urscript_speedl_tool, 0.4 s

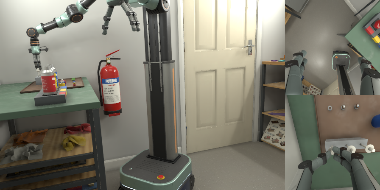R -737 84 1641, 4 100 -2, 28 -3 -96, 3, tips 0 -11 145, 12 8 146, -12 9 147. L -81 -76 900, 0 100 0, -84 0 55, 126, tips 0 75 145, 12 -74 147, -12 -74 147. Base. Camera 1058, -1 20 98, 100 6 0

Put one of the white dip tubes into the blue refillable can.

speedl(in_tool([0.005, 0.008, -0.153, 0.01, -0.01, 0.00]), a=5) # right
rq_move(255) # right
set_thumb([0.000, 0.000, 0.000]) # right
set_index([0.000, 0.000, 0.000]) # right
set_middle([0.000, 0.000, 0.000]) # right
speedl(in_tool([0.000, 0.000, 0.000, 0.00, 0.00, 0.00]), a=5) # left
rq_move(0) # left
set_thumb([0.000, 0.000, 0.000]) # left
set_index([0.000, 0.000, 0.000]) # left
set_middle([0.000, 0.000, 0.000]) # left
set_base([0.000, 0.000, 0.000])
